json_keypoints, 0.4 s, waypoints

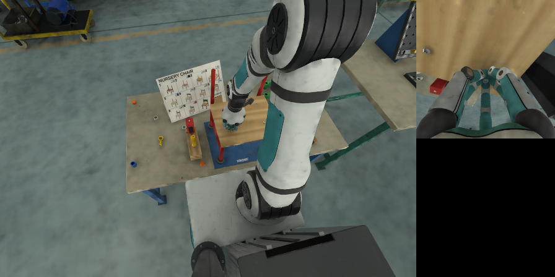R 427 -30 300, 0 0 -100, -87 50 0, 0, tips 0 -9 145, 8 -3 145, 5 7 145, -4 6 146, -8 -2 145. Base. Head -12 62. Camera 5 173 1033, 46 -10 -88, -21 -98 0
{"arm": {"points": [427.2, -29.2, 420.3, 435.6, -34.7, 300.3, 417.9, -24.5, 300.4], "thumb": [0.0, -8.6, 145.4], "index": [8.3, -2.9, 145.5], "middle": [4.6, 6.8, 145.4], "ring": [-4.5, 6.2, 145.5], "little": [-7.8, -2.3, 145.5]}, "base": [0.0, 0.0, 0.000], "head": [-0.210, 1.082]}

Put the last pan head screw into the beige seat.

{"arm": {"points": [426.6, -29.3, 408.1, 435.2, -34.7, 288.1, 417.9, -24.7, 288.1], "thumb": [0.0, -4.4, 143.3], "index": [1.7, -1.2, 141.7], "middle": [-0.2, 1.5, 141.3], "ring": [0.4, 1.2, 141.6], "little": [-0.3, 0.3, 140.9]}, "head": [-0.208, 1.082]}
